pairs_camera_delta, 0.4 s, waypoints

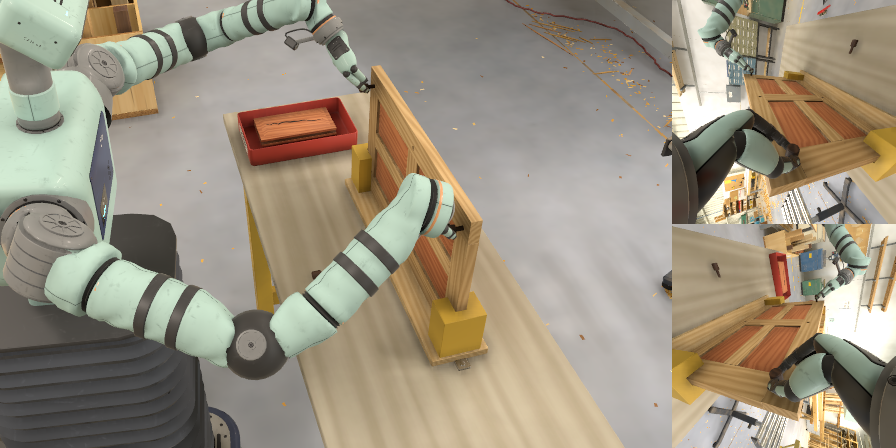R 179 7 1170, 57 49 66, -27 -64 72, 4, tips 14 28 104, 13 52 105, 6 38 53. L 55 -282 1493, 55 50 67, -30 -63 71, 4, tips 13 -28 104, 13 -52 105, 5 -38 53. Base. Camera 1075, 0 -75 -67

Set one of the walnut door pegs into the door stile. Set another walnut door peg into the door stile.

R: position x=+10 y=-1 z=+3 rotation rx=+0.0 ry=+0.0 rz=+0.1 grip=-4 thumb thumb_x=+0 thumb_y=+15 thumb_z=-5 index index_x=+3 index_y=-15 index_z=-5 middle middle_x=+0 middle_y=+0 middle_z=+1 | L: position x=+9 y=-2 z=+2 grip=-4 thumb thumb_x=+1 thumb_y=-15 thumb_z=-5 index index_x=+3 index_y=+15 index_z=-6 middle middle_x=+0 middle_y=+0 middle_z=+1 | base forward=+0 left=+0 turn_left=+0.0
